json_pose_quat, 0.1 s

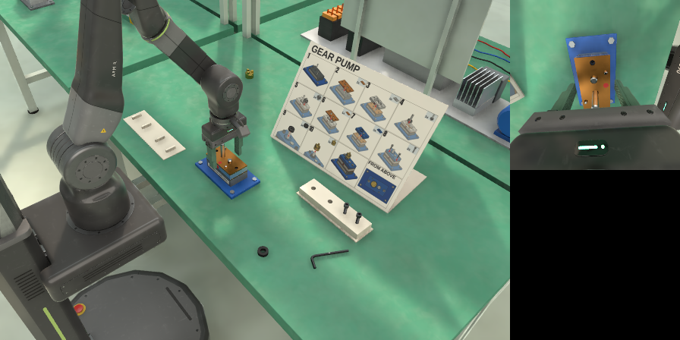R 394 -74 65, 0 0 -100, -100 -1 0, 73. Base. Camera -110 -808 879, 46 55 -70, 78 -63 1
{"arm": {"position": [0.394, -0.074, 0.065], "rotation": [0.001, 0.712, -0.703, -0.001], "gripper": 0.073}, "base": [0.000, 0.000, 0.000]}

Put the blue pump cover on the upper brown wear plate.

{"arm": {"position": [0.395, -0.074, 0.065], "rotation": [0.001, 0.711, -0.703, -0.001], "gripper": 0.070}}
